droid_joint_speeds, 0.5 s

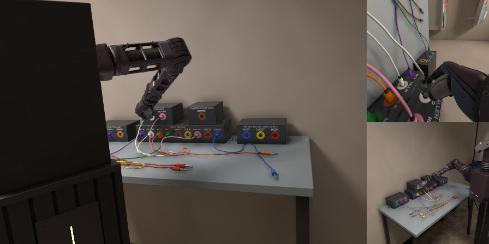R joints 64 105 -95 100 25 -5 9, 391 -567 129, 39 -61 -69, 84 54 1, 1, tips 13 30 104, 13 50 106, 6 38 53, -8 36 47, -18 35 43. Torso joints 646. Base. Camera -783 171 363, 76 -62 -19, -64 -77 -8

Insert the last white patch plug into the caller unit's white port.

[-0.28, -0.03, 0.22, -0.07, 0.10, 0.08, -0.04, 1.00, 0.000, 0.000, 0.000, 0.000, 0.000, 0.000, 0.000, 0.000, 0.000, 0.000, 0.000, 0.000, 0.000, 0.000, 0.000, 0.000, 0.000, 0.000, 0.000]
